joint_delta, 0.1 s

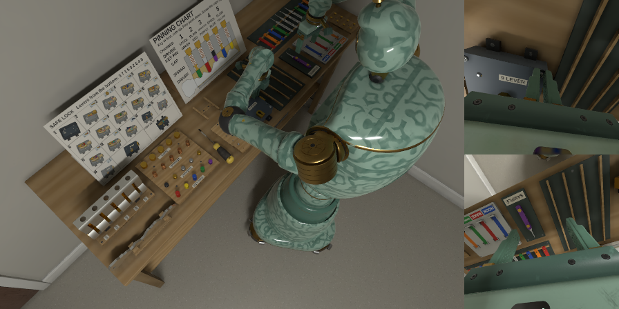R joints 119 69 -118 126 -116 97 -144, 370 -306 1048, 0 0 -100, 17 99 0, 83. L joints 69 1 -82 80 101 -113 -66, 426 -58 914, 0 0 -100, -1 -100 0, 8. Torso joints 377. Base. Camera 28 653 1950, 25 -37 -89, -78 -63 4

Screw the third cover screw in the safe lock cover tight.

R500500500501500500501500 L488498516502494480220492 B500500500
